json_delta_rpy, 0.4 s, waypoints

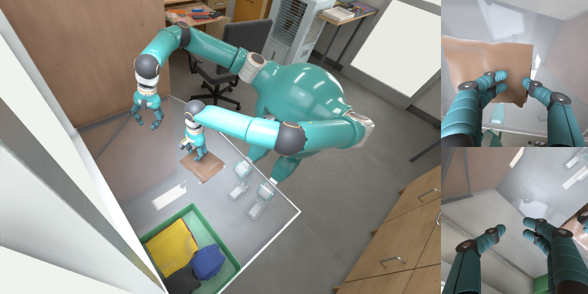R 564 -325 969, 13 -5 -99, -66 74 -13, 29, tips 0 -24 146, 12 22 146, -12 22 147. L 470 -157 870, -1 0 -100, 9 -100 0, 24, tips 0 21 146, 12 -20 146, -12 -20 147. Base. Camera 814 228 1574, -50 -38 -78, -71 69 12

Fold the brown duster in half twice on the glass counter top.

{"right": {"thumb": {"thumb_x": 0.0, "thumb_y": 0.3, "thumb_z": -0.1}, "index": {"index_x": 0.0, "index_y": 0.6, "index_z": 0.0}, "middle": {"middle_x": 0.0, "middle_y": -0.1, "middle_z": 0.0}}, "left": {"position": {"x": -0.2, "y": 0.4, "z": -9.9}, "rotation": {"roll": 0.0, "pitch": 0.1, "yaw": 0.0}, "thumb": {"thumb_x": 0.0, "thumb_y": 0.3, "thumb_z": 0.1}, "index": {"index_x": 0.0, "index_y": 0.5, "index_z": 0.1}, "middle": {"middle_x": 0.0, "middle_y": 0.5, "middle_z": -0.5}}, "base": {"forward": 0.0, "left": 0.1, "turn_left": 0.0}}
